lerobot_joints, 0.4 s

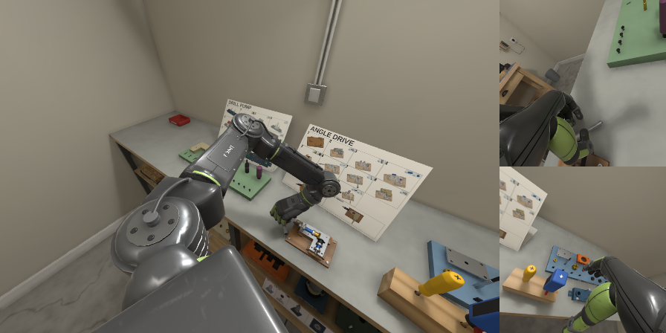R joints 92 52 -64 121 -109 98 -117, 457 -192 314, 0 0 -100, 100 0 0, 96, tips 15 -12 123, 21 106 124, 4 106 125, -13 107 122, -28 104 102. L joints 91 42 -119 93 102 -96 -162, 383 292 33, -1 -1 -100, 86 -51 0, 8, tips 17 -29 105, 18 -62 107, 6 -44 74, -10 -40 66, -21 -39 59. Torso joints 457. Base. Head 55 40. Camera 72 70 595, 44 63 -64, 82 -57 0
{"right_j1.pos": 92.0, "right_j2.pos": 51.5, "right_j3.pos": -63.7, "right_j4.pos": 120.5, "right_j5.pos": -109.4, "right_j6.pos": 98.5, "right_j7.pos": -117.4, "right_grip.pos": 100, "right_thumb_x.pos": 15.0, "right_thumb_y.pos": -12.0, "right_thumb_z.pos": 123.1, "right_index_x.pos": 21.1, "right_index_y.pos": 105.7, "right_index_z.pos": 124.2, "right_middle_x.pos": 4.0, "right_middle_y.pos": 106.3, "right_middle_z.pos": 125.3, "right_ring_x.pos": -12.5, "right_ring_y.pos": 106.7, "right_ring_z.pos": 121.6, "right_little_x.pos": -28.1, "right_little_y.pos": 104.4, "right_little_z.pos": 102.2, "left_j1.pos": 90.9, "left_j2.pos": 41.6, "left_j3.pos": -119.1, "left_j4.pos": 93.3, "left_j5.pos": 102.1, "left_j6.pos": -96.4, "left_j7.pos": -161.7, "left_grip.pos": 9, "left_thumb_x.pos": 17.4, "left_thumb_y.pos": -29.4, "left_thumb_z.pos": 105.5, "left_index_x.pos": 17.9, "left_index_y.pos": -61.9, "left_index_z.pos": 107.1, "left_middle_x.pos": 6.3, "left_middle_y.pos": -43.6, "left_middle_z.pos": 73.5, "left_ring_x.pos": -9.7, "left_ring_y.pos": -40.4, "left_ring_z.pos": 65.6, "left_little_x.pos": -21.1, "left_little_y.pos": -39.1, "left_little_z.pos": 58.9, "t1.pos": 456.6, "forward.pos": 0.0, "left.pos": 0.0, "turn_left.pos": 0.0, "pan.pos": 55.2, "tilt.pos": 39.9}

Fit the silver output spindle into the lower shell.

{"right_j1.pos": 91.9, "right_j2.pos": 51.5, "right_j3.pos": -63.7, "right_j4.pos": 120.5, "right_j5.pos": -109.4, "right_j6.pos": 98.5, "right_j7.pos": -117.4, "right_grip.pos": 100, "right_thumb_x.pos": 14.9, "right_thumb_y.pos": -12.0, "right_thumb_z.pos": 123.1, "right_index_x.pos": 21.1, "right_index_y.pos": 105.6, "right_index_z.pos": 124.3, "right_middle_x.pos": 3.9, "right_middle_y.pos": 106.3, "right_middle_z.pos": 125.3, "right_ring_x.pos": -12.6, "right_ring_y.pos": 106.7, "right_ring_z.pos": 121.6, "right_little_x.pos": -28.2, "right_little_y.pos": 104.3, "right_little_z.pos": 102.2, "left_j1.pos": 87.8, "left_j2.pos": 40.1, "left_j3.pos": -119.5, "left_j4.pos": 91.0, "left_j5.pos": 100.1, "left_j6.pos": -94.4, "left_j7.pos": -162.2, "left_grip.pos": 9, "left_thumb_x.pos": 17.4, "left_thumb_y.pos": -29.5, "left_thumb_z.pos": 106.0, "left_index_x.pos": 17.8, "left_index_y.pos": -62.9, "left_index_z.pos": 107.5, "left_middle_x.pos": 6.9, "left_middle_y.pos": -43.7, "left_middle_z.pos": 74.2, "left_ring_x.pos": -10.5, "left_ring_y.pos": -39.9, "left_ring_z.pos": 66.3, "left_little_x.pos": -21.0, "left_little_y.pos": -38.4, "left_little_z.pos": 59.4, "t1.pos": 456.6, "forward.pos": 0.0, "left.pos": 0.0, "turn_left.pos": 0.0, "pan.pos": 55.1, "tilt.pos": 39.9}
